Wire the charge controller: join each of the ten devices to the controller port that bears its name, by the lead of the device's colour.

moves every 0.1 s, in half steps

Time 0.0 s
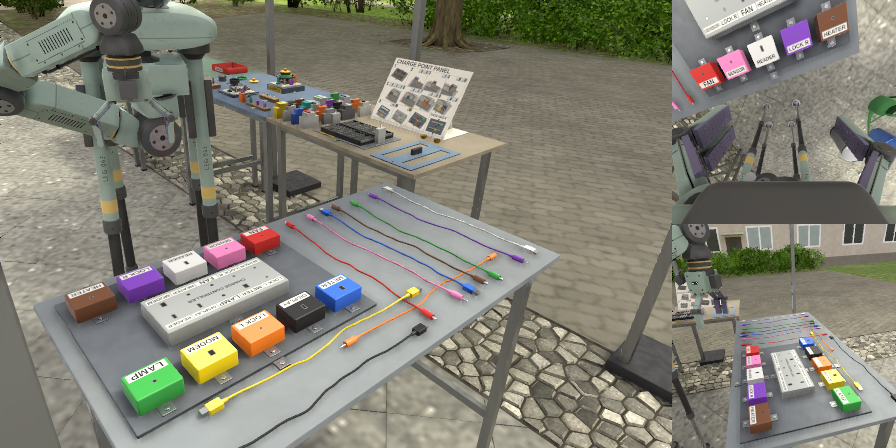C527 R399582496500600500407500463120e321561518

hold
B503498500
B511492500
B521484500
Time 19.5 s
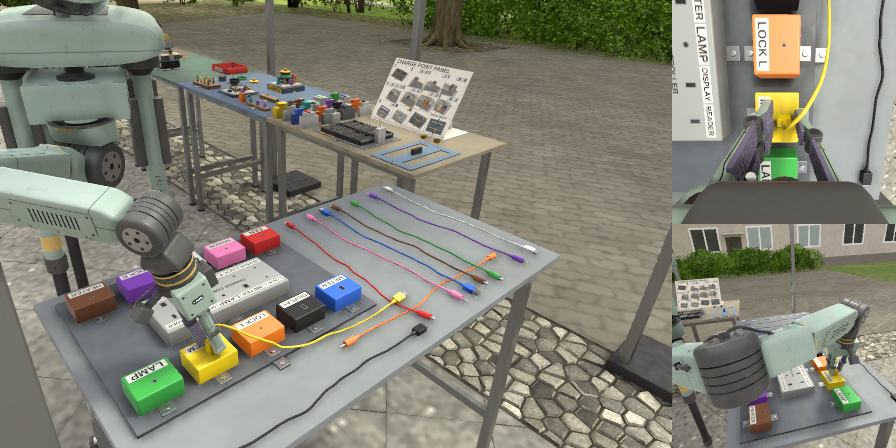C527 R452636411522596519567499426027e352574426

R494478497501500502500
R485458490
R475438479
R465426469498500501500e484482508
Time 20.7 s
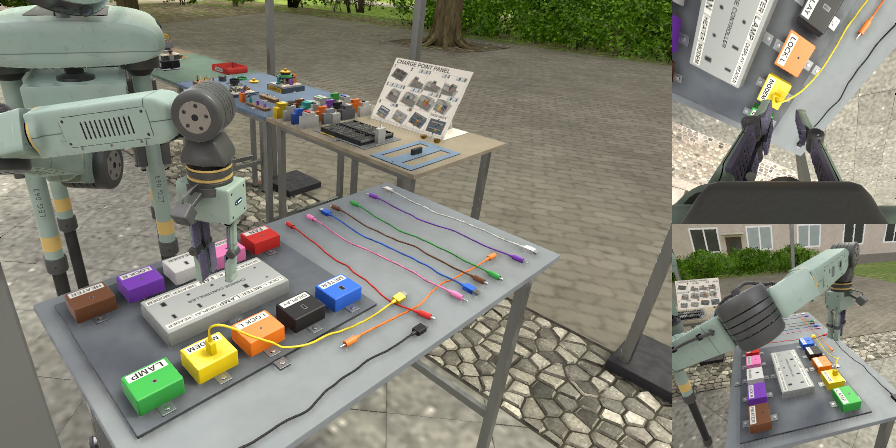C527 R459602414500600500597501475030e371561431

R581500559499422498500
R583500558499420498500
R582502556497422499500
R580502557497424499500
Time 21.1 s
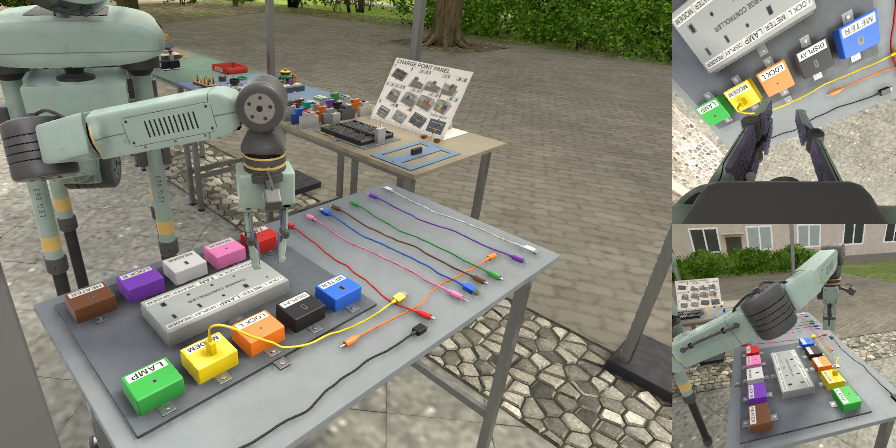C527 R477602427500600499594500533030e387564433

R582502556496422497500
R583500553495422496500
R582500551494422494500
R580502552494424494500
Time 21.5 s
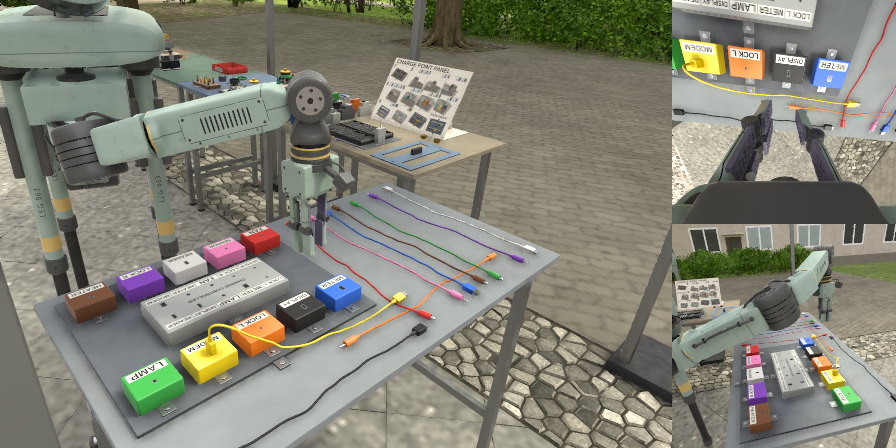C527 R494603438504600497561500579030e403566438

R582502551495424491500
R584502550496422488500
R584500550497422486500
R584500550497424486500
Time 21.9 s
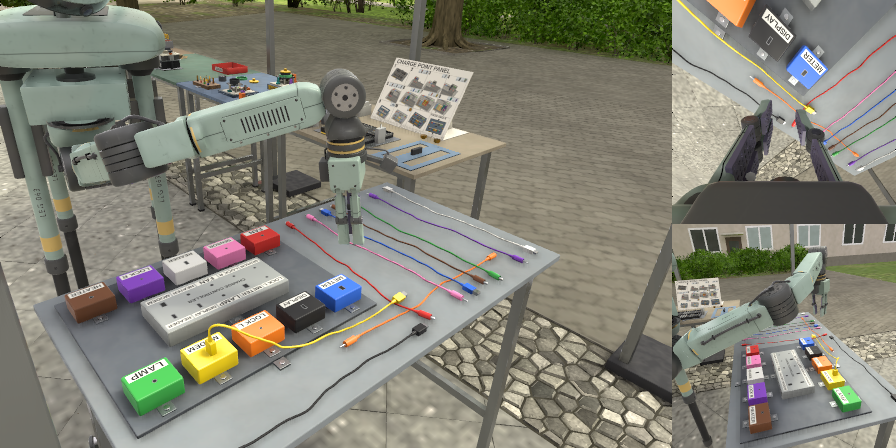C527 R512603449513599499507500600030e417569445

R585502550500424487500
R584510546501424488500
R584526546502426492500
R574554540499438498500
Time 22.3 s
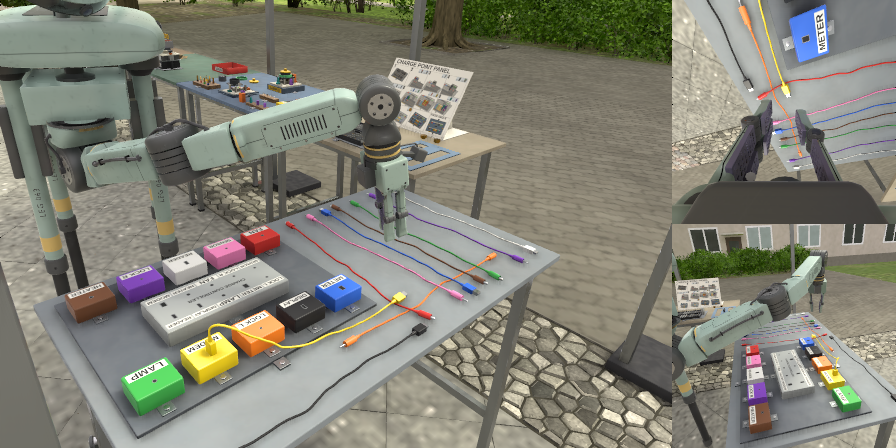C527 R530607460517598510454499589030e432574459

R546588523493464508500
R521612509490484515500
R507614501487496518500
R503598501488500516500
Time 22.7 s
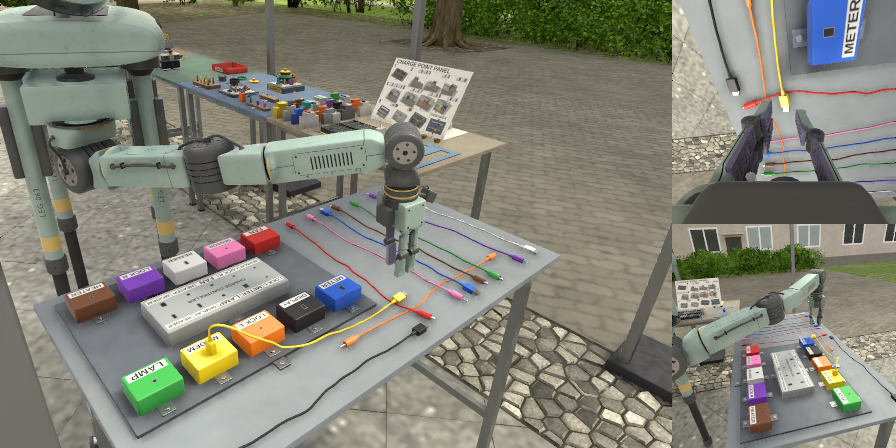C527 R535630462504600504443499582030e443583472

R501566502491500509500
R499538498494500506500
R501516497
R501506502
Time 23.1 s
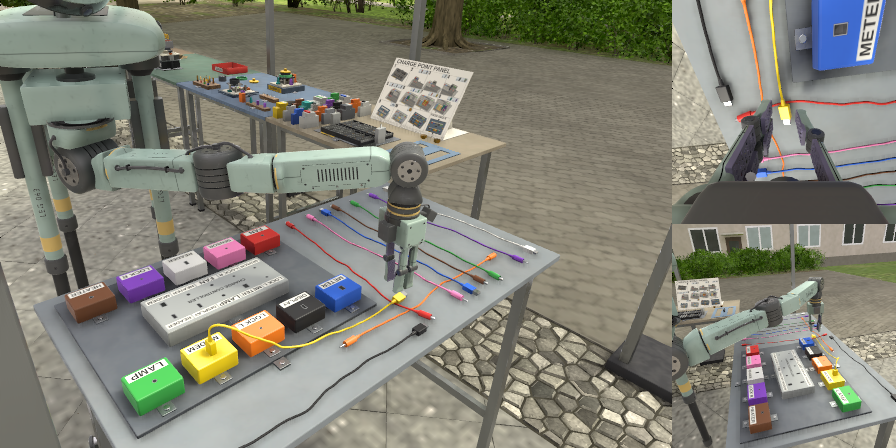C527 R535637462500600500443500582030e446588475

R500502500
hold
hold
hold
R502500499501488502500
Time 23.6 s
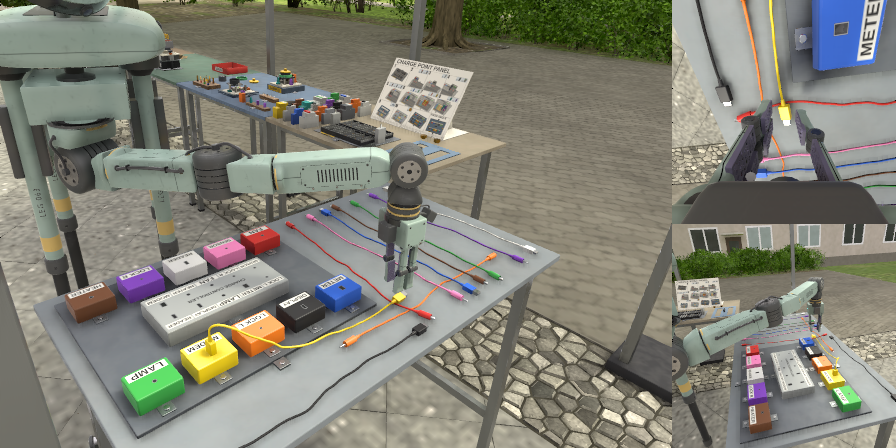C527 R535638462501600500443500582030e446588475

R502502499501476502500
R503504501500474500500
R504504498499476498500
R502504499500484500500
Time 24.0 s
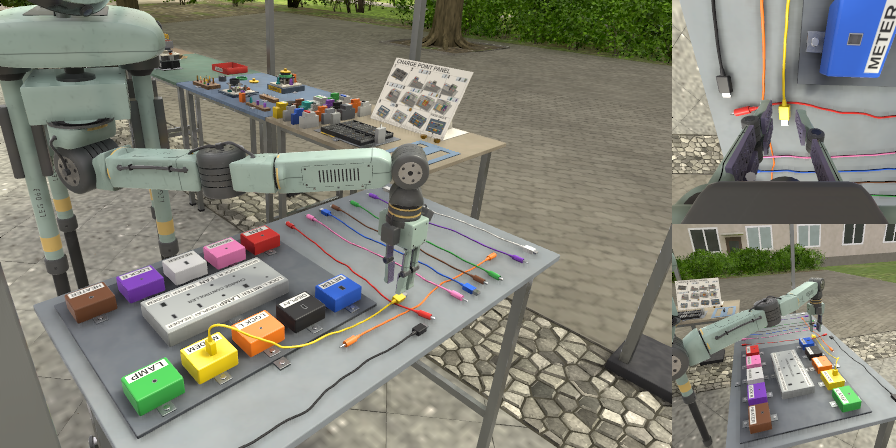C527 R535638462500600500430500571030e447588477

R502502499498492501500
hold
hold
hold
hold
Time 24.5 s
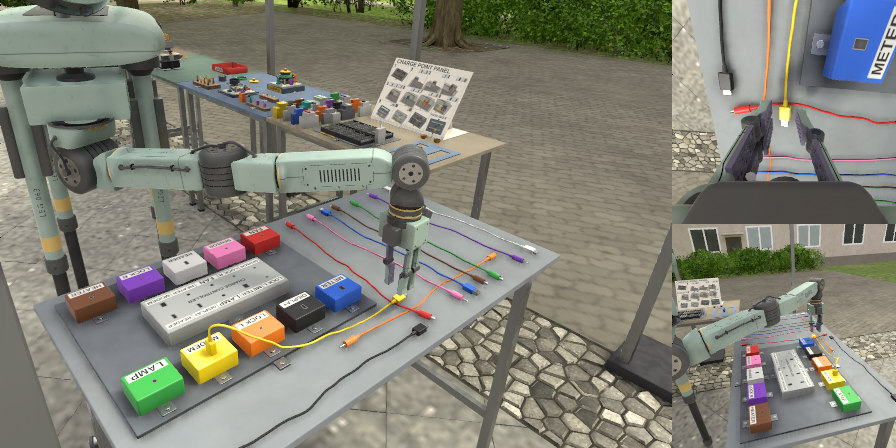C527 R536638462500600500427500569030e448588479

R501500502500498500500
hold
hold
hold
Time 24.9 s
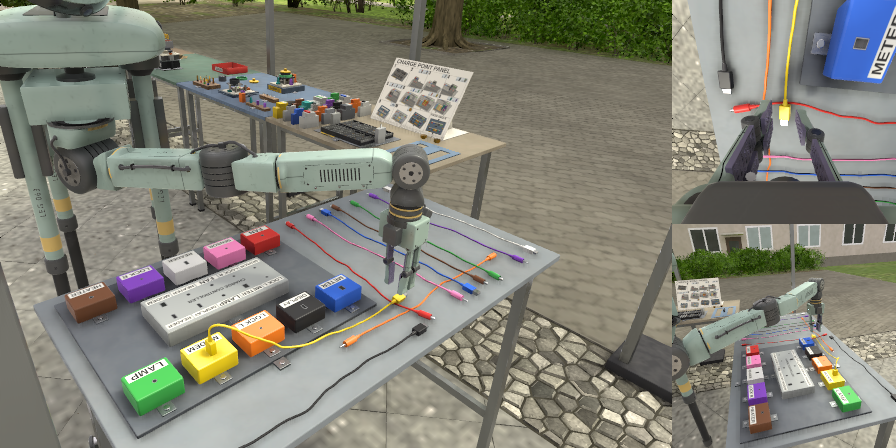C527 R536638462500600500427500568030e448588479

R498500501
hold
hold
R501500502
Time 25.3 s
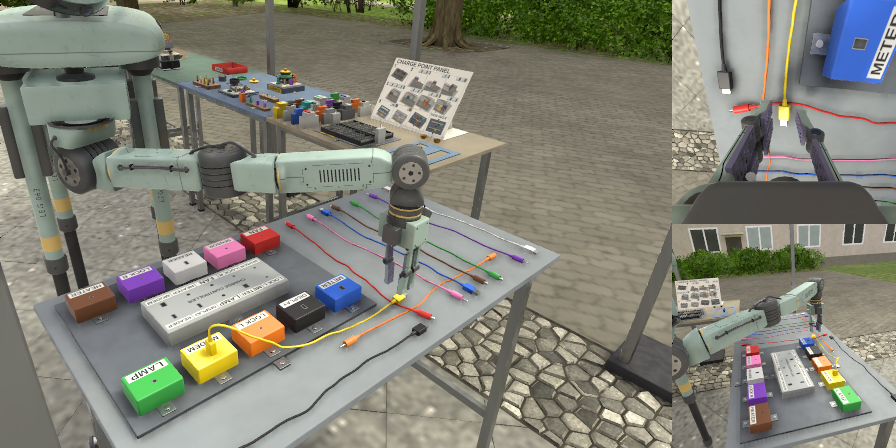C527 R536638462500600500427500568030e447588478

hold
hold
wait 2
R500500500502502499500
hold
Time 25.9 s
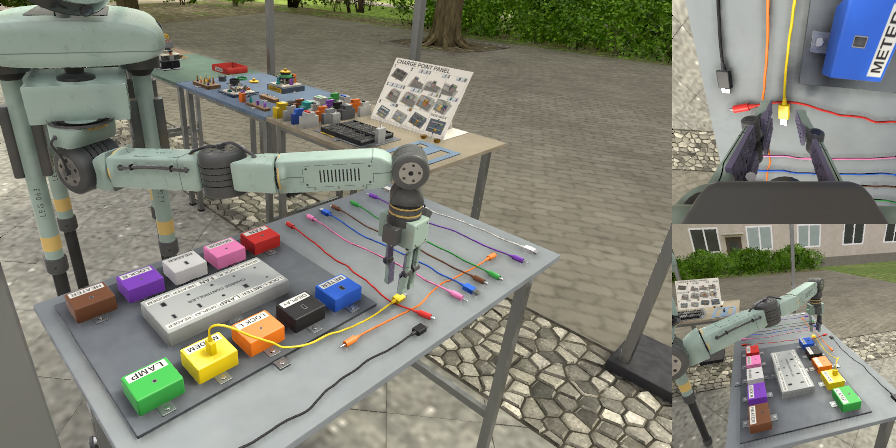C527 R536638462500600500427500569030e447588478

hold
hold
R500512500
R499526498
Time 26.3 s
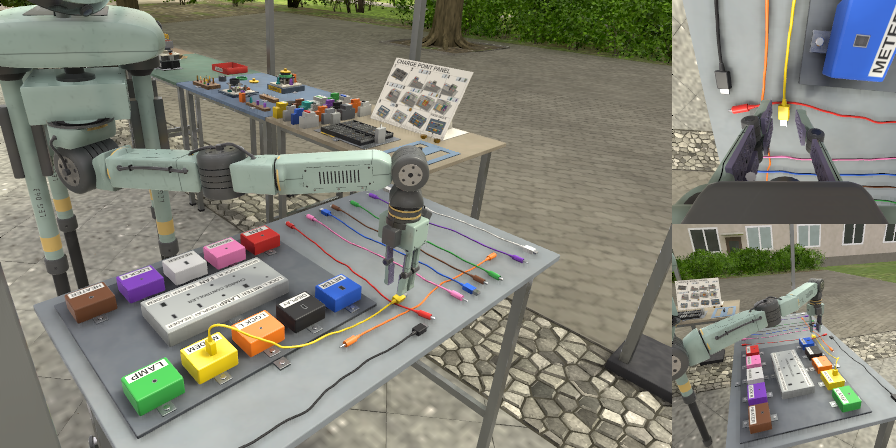C527 R536640462500600500427500569030e447589477

R499540498500502500500
R501546497
R500540500
R500526500
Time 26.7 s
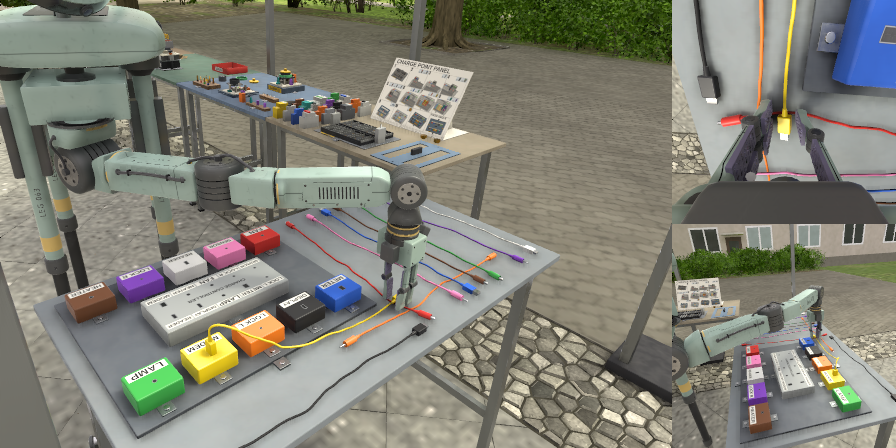C527 R536649462500600500428500569030e446593474

R500514500
R500506500500500500485
hold
hold
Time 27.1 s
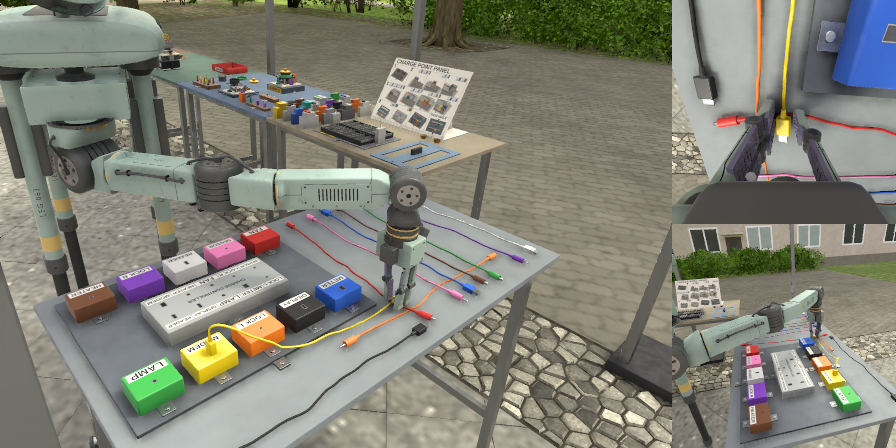C527 R535649462500600501428500569020e446594474

hold
hold
hold
R503506496498500501495
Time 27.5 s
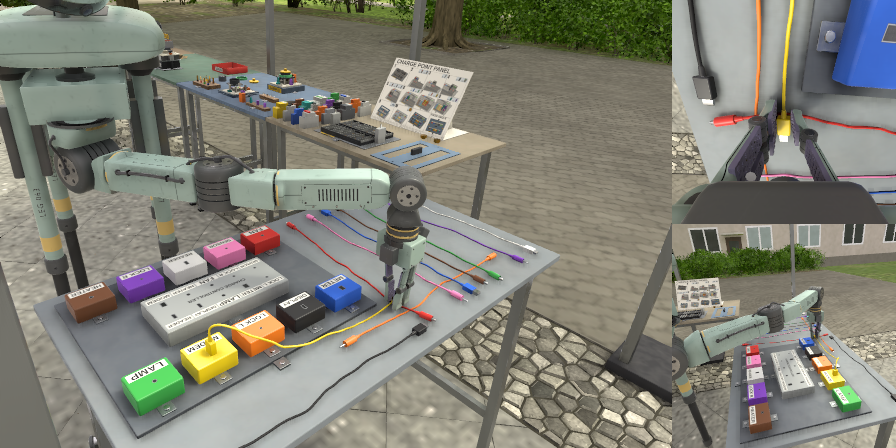C527 R535649462500600501428499569018e446594474

hold
hold
hold
hold
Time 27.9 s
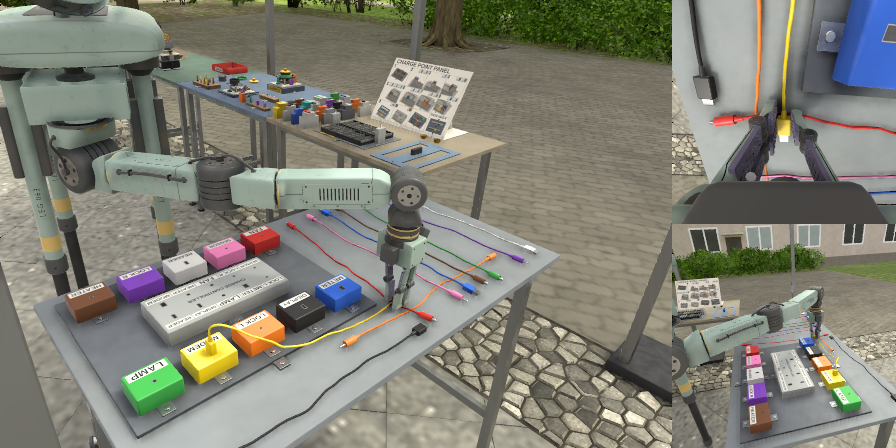C527 R535649462499600500428499569017e447594475

hold
R501490497503500496500
R500472496507500492500
R490438494515500485500
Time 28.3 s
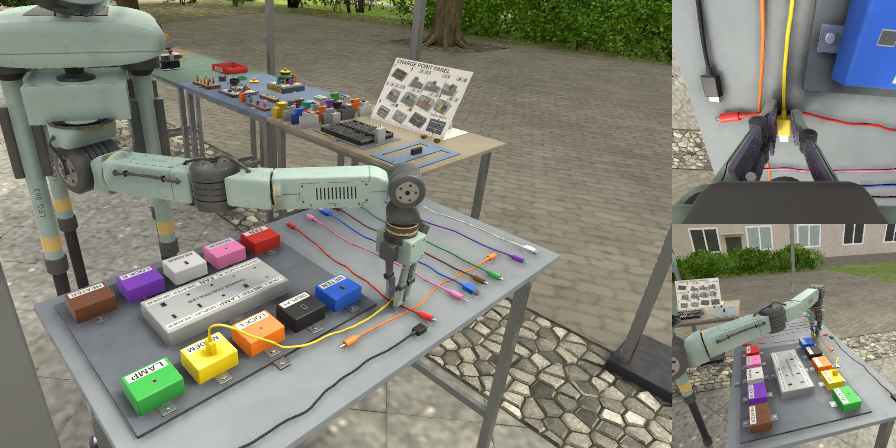C527 R535645462503600504428500569017e444593471

R473414492517502484500
R440424480
R409454474499502503500
R390478468490502512500
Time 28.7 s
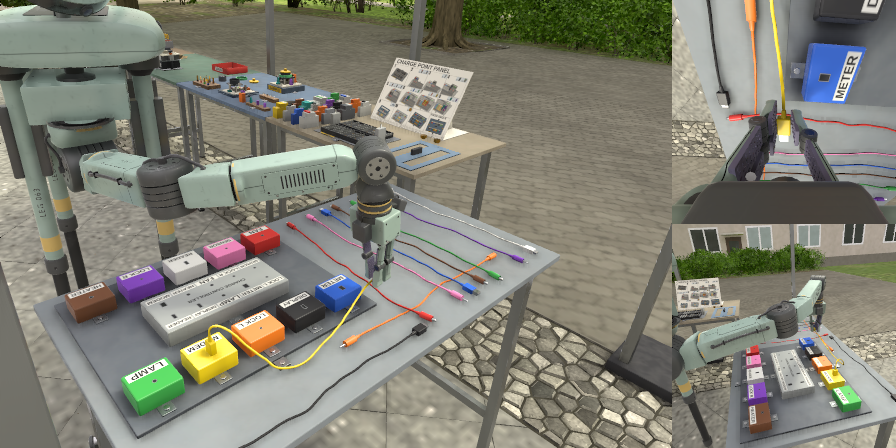C527 R521632457508599507429501570017e429586450

R385490466486502516500
R382498466485502519500e427488444
R382498466485502519500
R381498464484502520500
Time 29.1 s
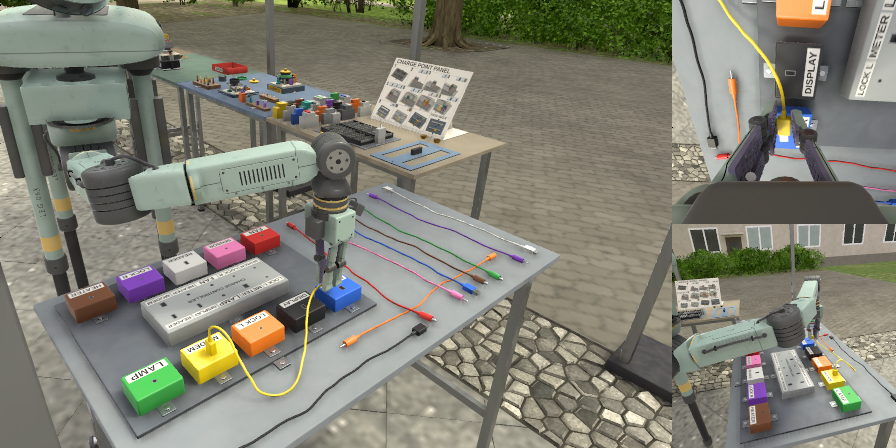C527 R496631450497600495430501571017e412583437

R379498465484502520500e422454469
R383500467487502518500e419448475
R382498466488502516500e417462476
R384498465490502515500
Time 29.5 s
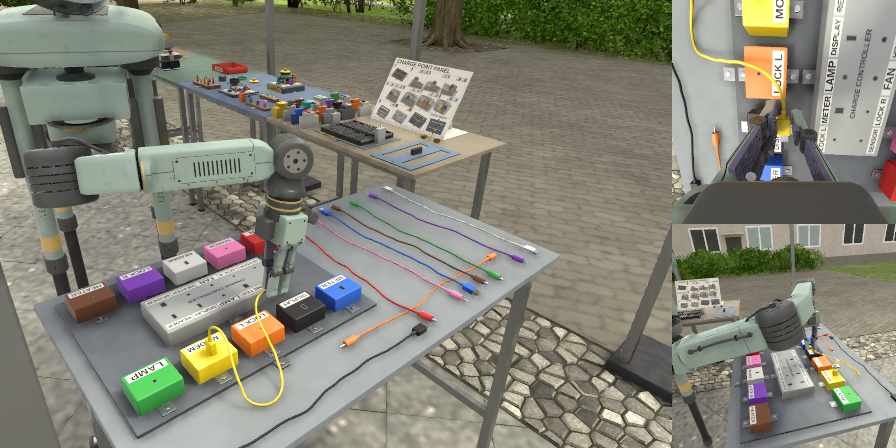C527 R471631443486598485431501572017e394574431

R381498464490502515500
R381498464490502512500
R379498465492502511500
R379500465492504511500
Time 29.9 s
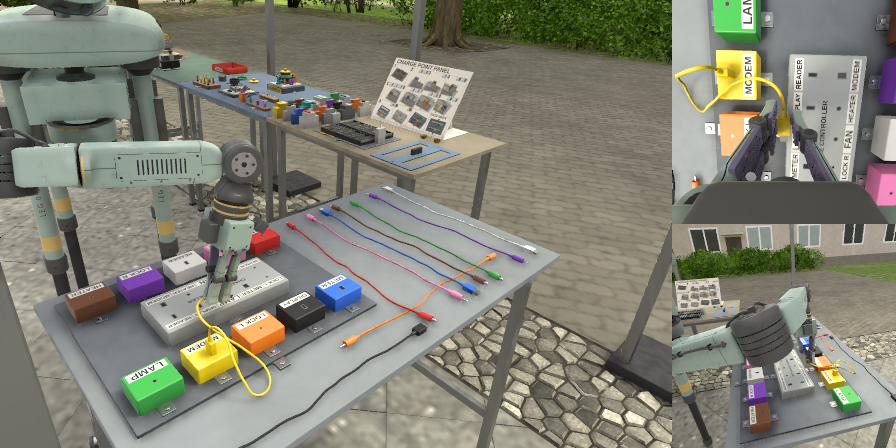C527 R445630436478595479431501573017e373570427

R383500463494504510500
R383498463494502510500
R386500466494502510500
R395514470493502508500
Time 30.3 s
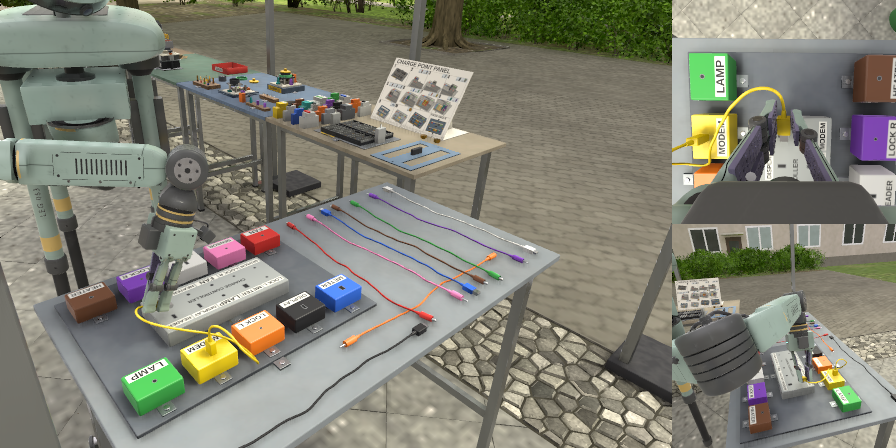C527 R420631428472593474433500574017e350567429

R419530475493502508500e435512510
R458542489
R492544502497500504500
R509524509500500500500
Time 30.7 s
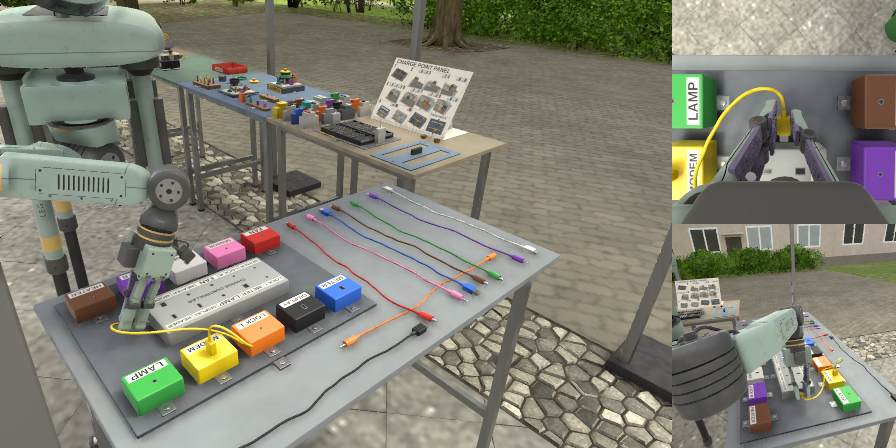C527 R412639427469591472433500574017e343571429

R512502510503500496500
R509486509507500492500
R509480509510500490500
R516482512511500487500
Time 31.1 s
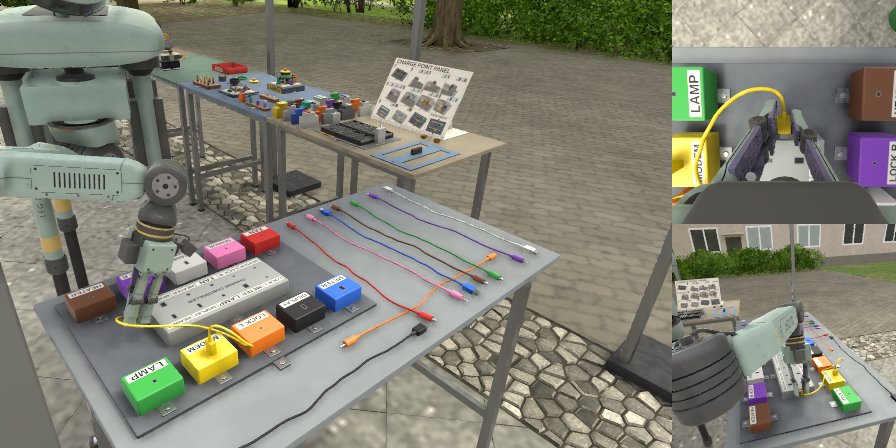C527 R414637428474594477433500575018e341571429

R519484515511500487500
R521490518511500487500
R521492518511500487490
R513480511
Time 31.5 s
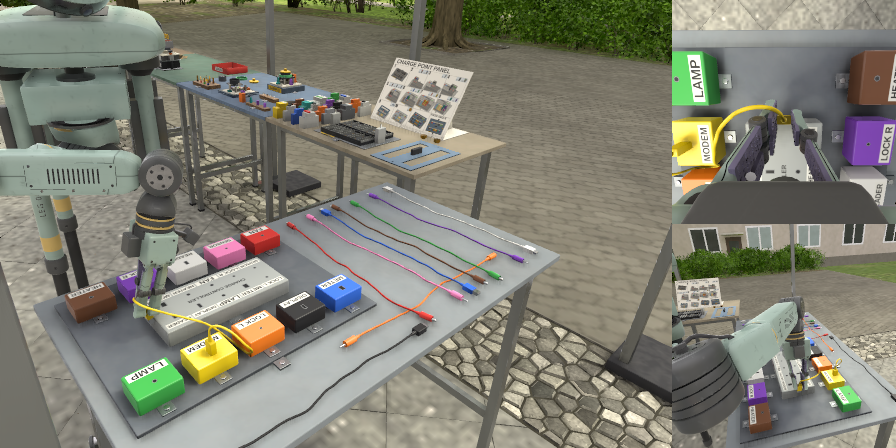C527 R417634431481597483434500575018e340573429

R507468512
R509466534500500500500
R513474554497500504500
R514494547
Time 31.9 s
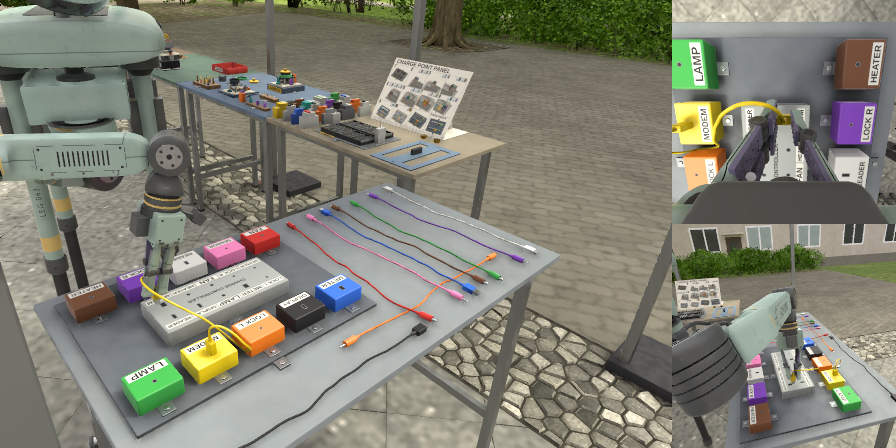C527 R420628439480596482433501574017e343569430

R507510526499500503500
R502514508
R501508502
R501504502
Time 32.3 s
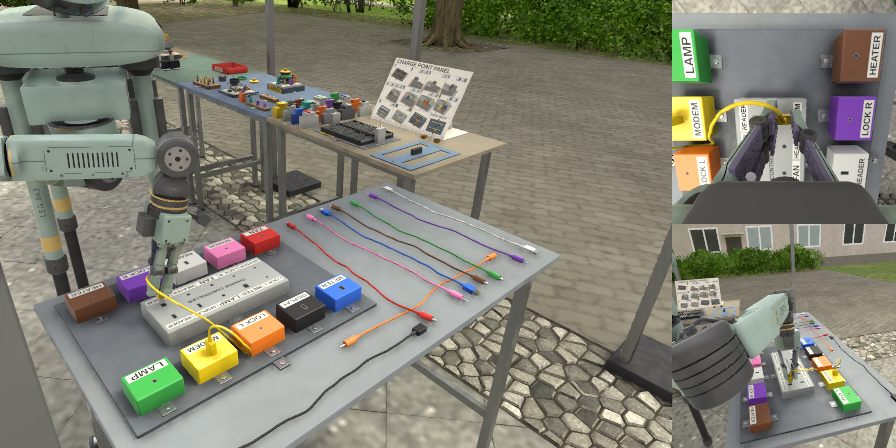C527 R420630441479596482433500575017e345569429

hold
hold
hold
R502498504497500504500
R505498504492500506500
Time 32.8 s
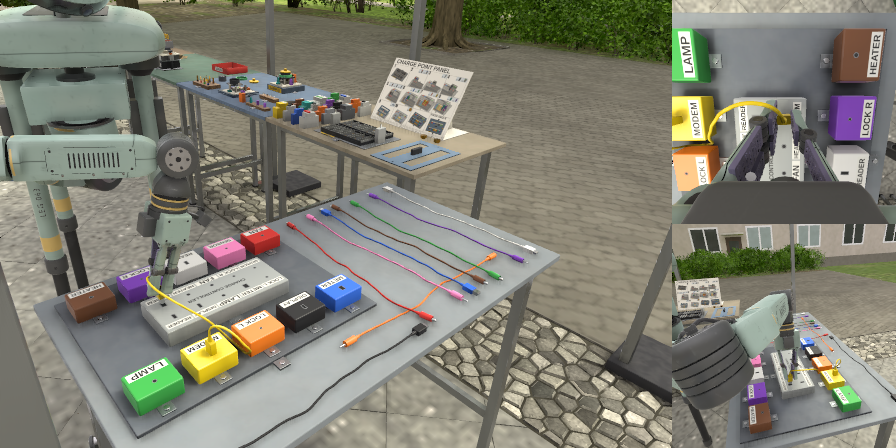C527 R420630441479596481433500575017e346568429

R506498506492500506500
R505498504495500507500
hold
R501500502499500503500
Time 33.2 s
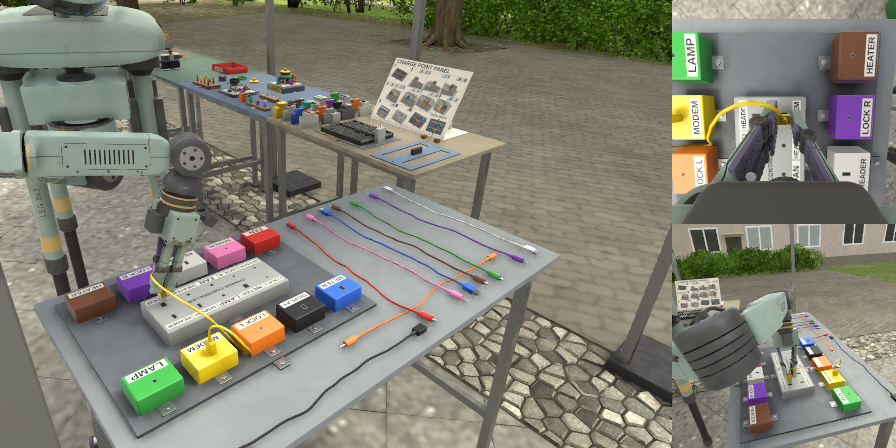C527 R421630442474594477433500575017e351566429

R500500500498500501500
R500500500
hold
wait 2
R500502500
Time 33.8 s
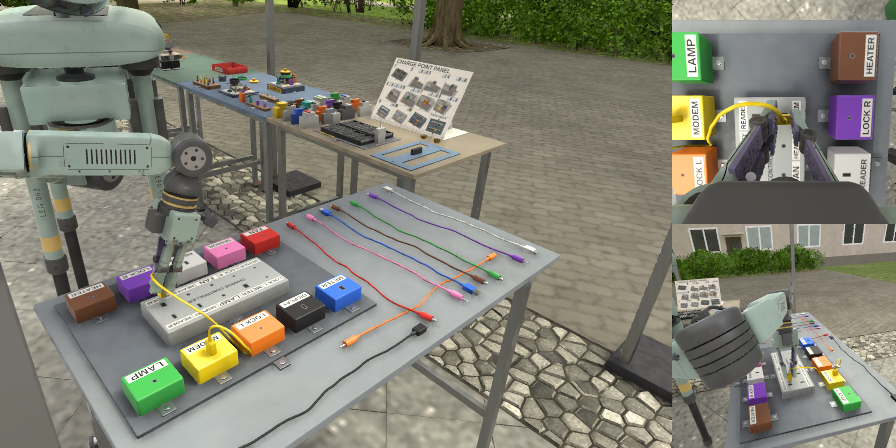C527 R421630443474594477433500575017e352566430

R501506497
R501508497
R499510498
R500510500
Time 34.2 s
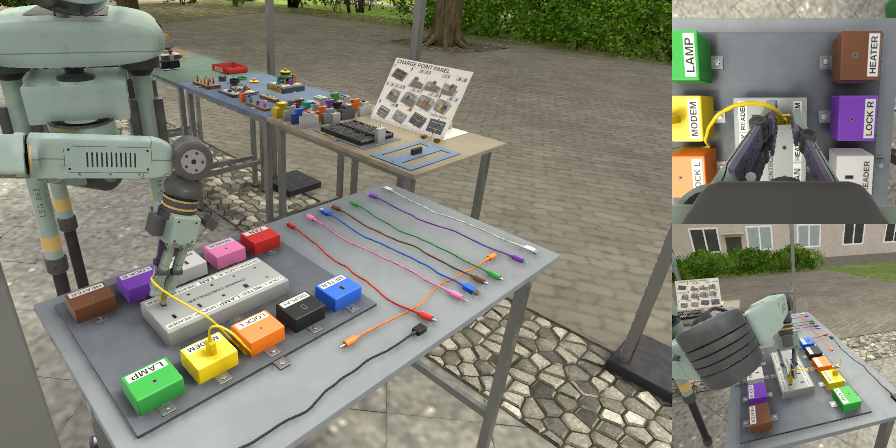C527 R421632442474594477433500575017e352566429

R500510500
R500512500
R500512500
R500516500
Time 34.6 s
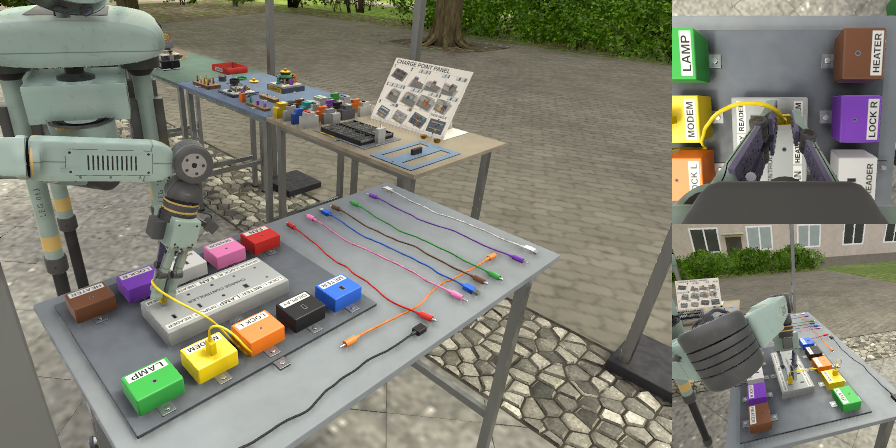C527 R421633442474594476433500575017e352567429

R500518500
R500518500
R499522498
R499524498
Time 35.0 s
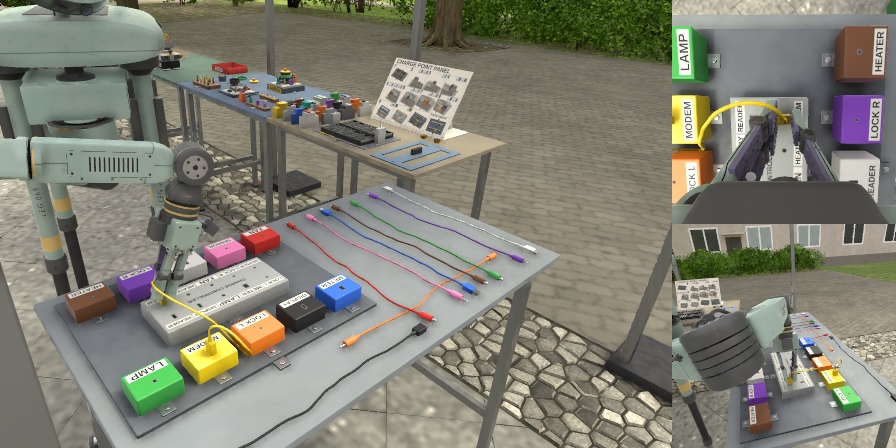C527 R421634442473593476433500575017e353567429

R499526498
R499528498
R499526498
R502502499500500500500
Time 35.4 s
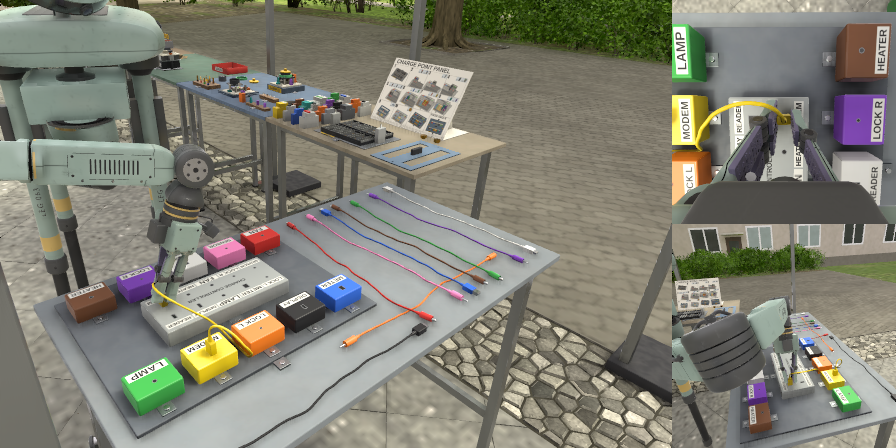C527 R421635442473593476433500575017e353568428

R501502497502500499500
hold
hold
R502502499
hold
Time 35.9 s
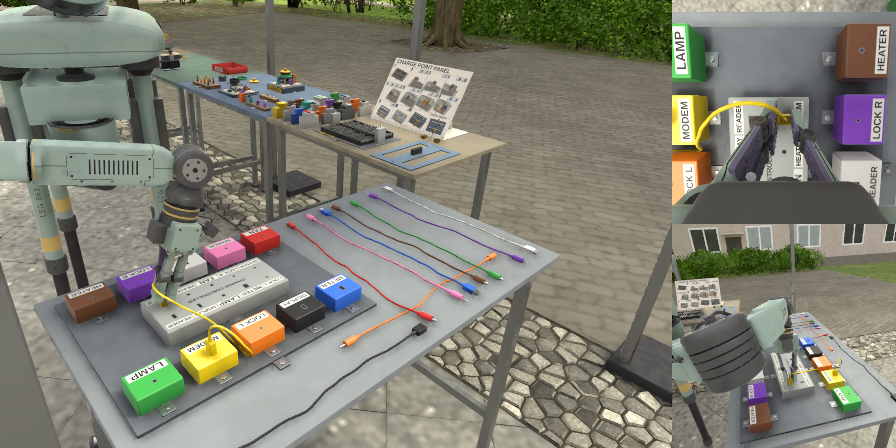C527 R421635442474593476433500575017e352568429

hold
R500500500
R500498500
hold
hold
R502498499500500500510
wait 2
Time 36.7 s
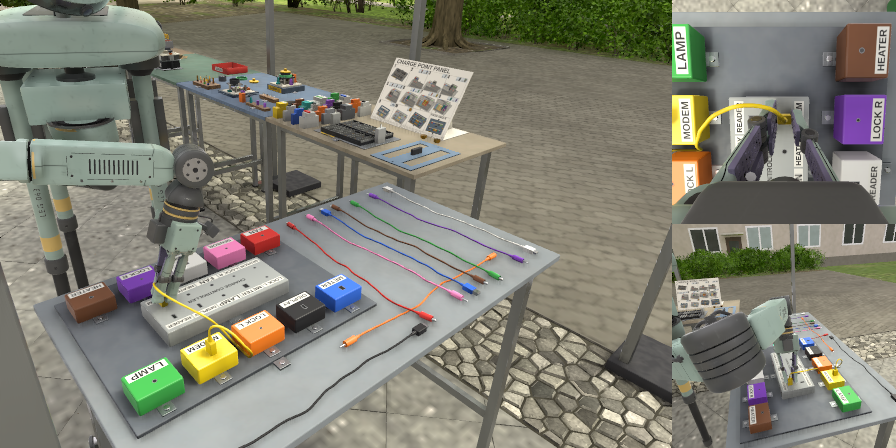C527 R422635442474594476433500575021e352568429

hold
hold
hold
R501492502
R506478506
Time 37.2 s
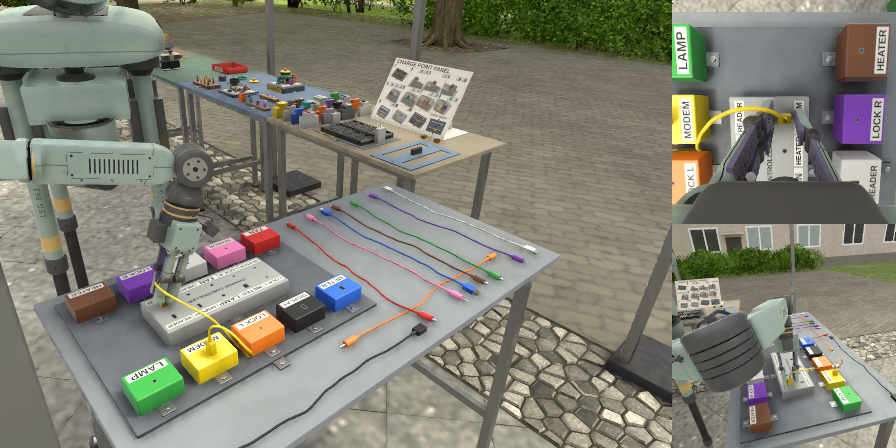C527 R422634442474594476433500575027e352567429

R514458513502500499500
R525438521504500495500
R534426529509500491500
R540424537513500486500
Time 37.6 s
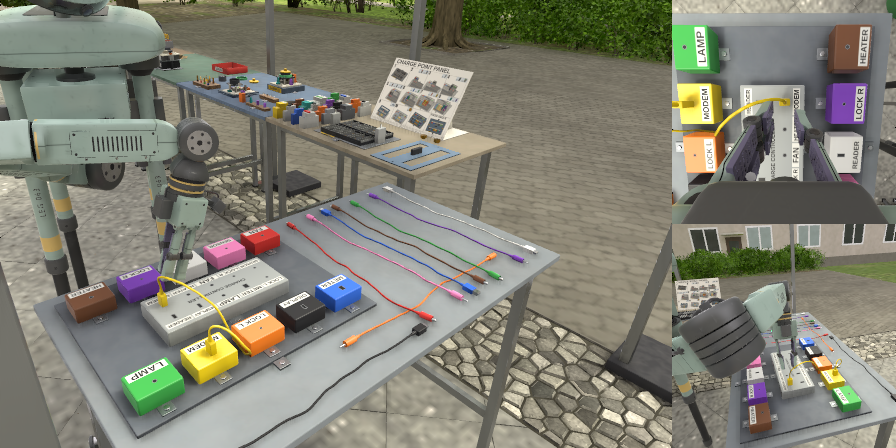C527 R426622447477595479433500575027e355563430

R538422537524498473500
R525416525537498460500
R520428533540488460497
R531452563531474472500
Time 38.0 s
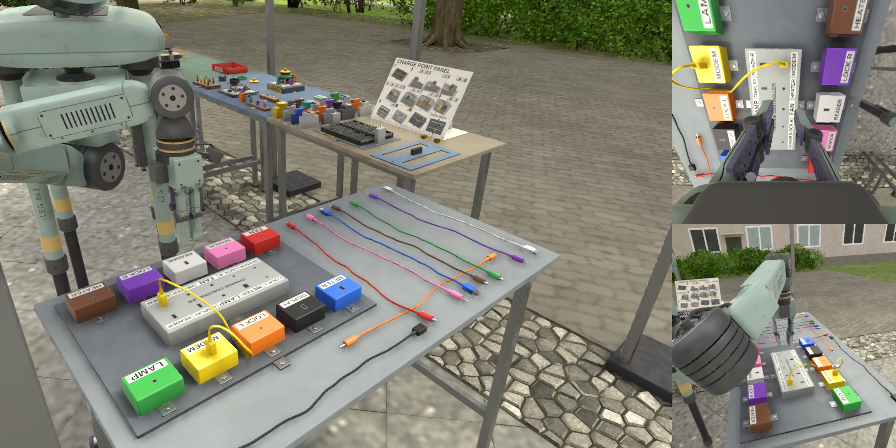C527 R433605454501600501431500572026e348567429

R547476593517462484500
R554492605506456494500
R554500605502456499500
R553502608503458501500
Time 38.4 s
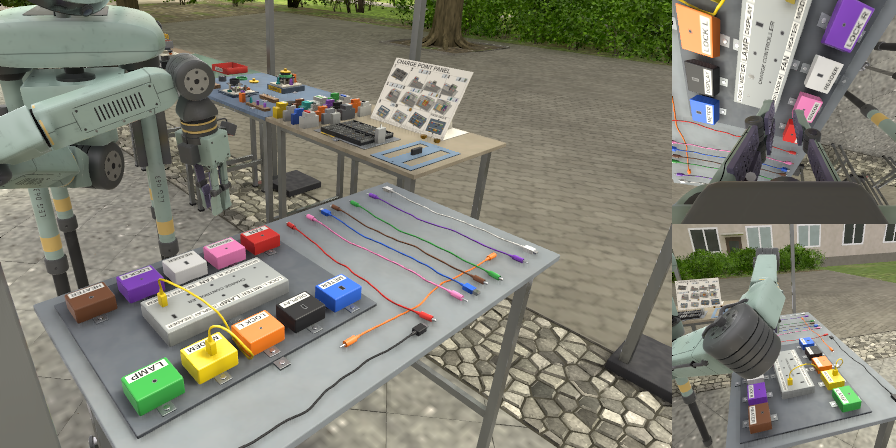C527 R443602475506599510412500548024e364567428

R553502608502458499500
R555500607502456499500
R554500605500458500500
R554500605500458500500
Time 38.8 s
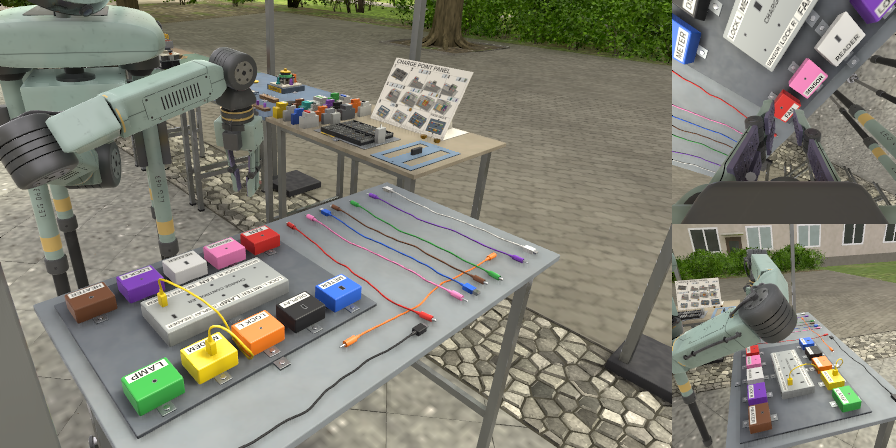C527 R455602498502599512402499518024e388564433

R553502608502456499500
R554502605502458499500
R555500607501458497500
R554500609501456497500
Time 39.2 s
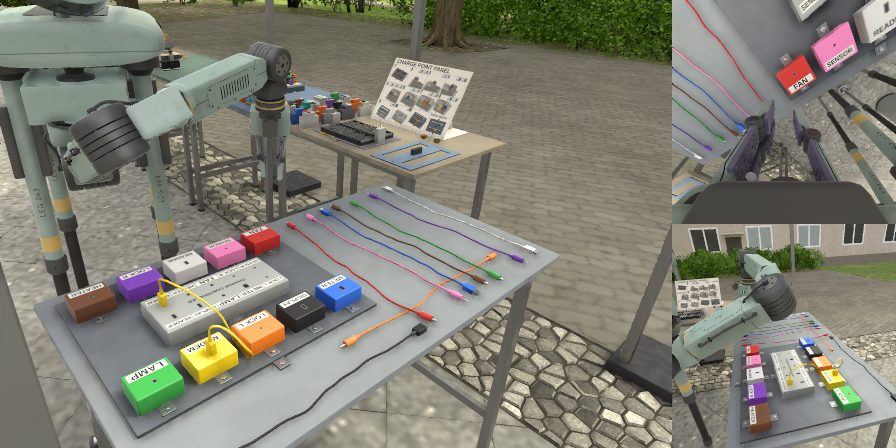C527 R467602521497599512401499485024e413562446

R550518602499456498500
R544548587496456497500
R533580562495458496500
R518602529493466495500
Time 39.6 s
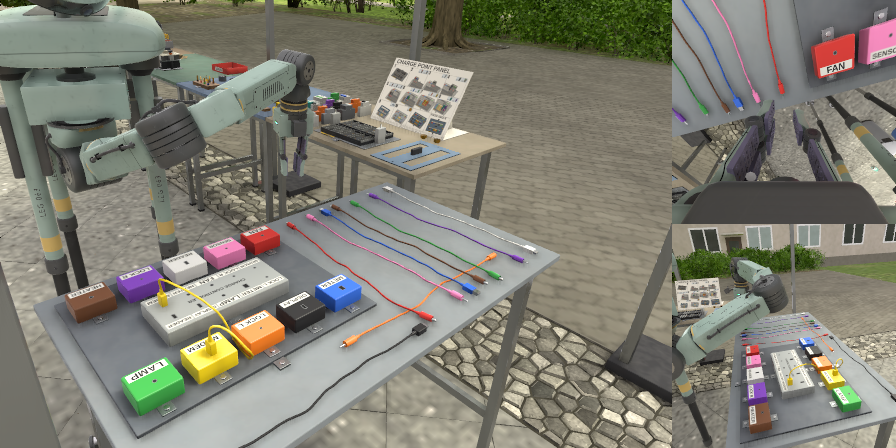C527 R476611540495600508411499454024e430567460

R506614508492472493500
R501612502492476493500
R500590500494482494500
R500556500497488495500
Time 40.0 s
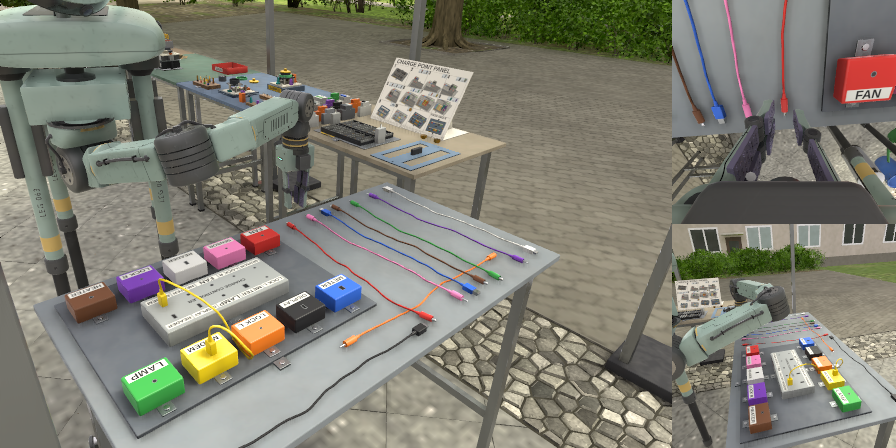C527 R476634542498600501421499439024e435576461

R500530500498494496500
R499514498499496498500
hold
hold
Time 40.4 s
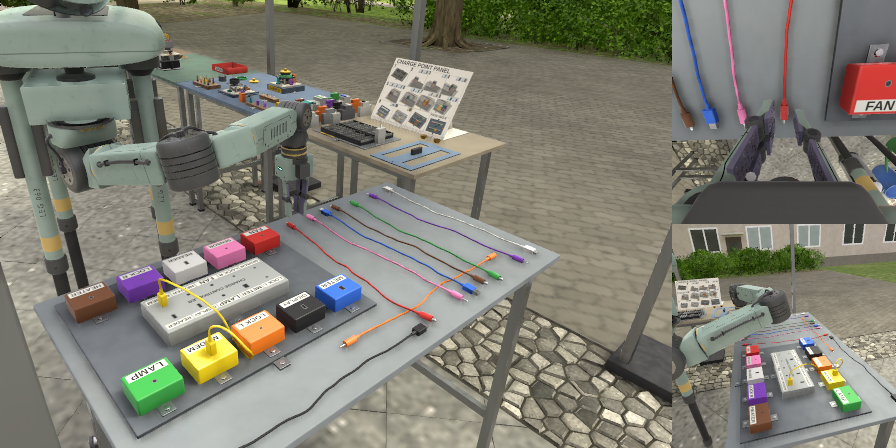C527 R476638541500600500423500436024e435577461

hold
R500512500
R500526500
R498540501500498500500
